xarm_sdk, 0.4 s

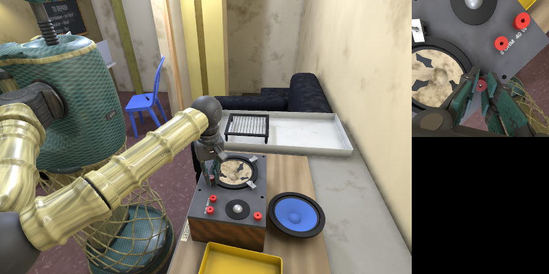R 663 -150 1033, -1 -1 -100, -86 -50 1, 15. Base. Camera 854 -664 1551, -30 78 -56, 95 31 -8
arm.set_servo_cartesian([663.0, -150.5, 1033.1, 179.4, 0.0, -59.7])
arm.set_gripper_position(117)
base.move(0.0, 0.0, 0.0)

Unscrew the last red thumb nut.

arm.set_servo_cartesian([662.9, -150.0, 1033.9, 179.7, 0.4, -13.5])
arm.set_gripper_position(4)
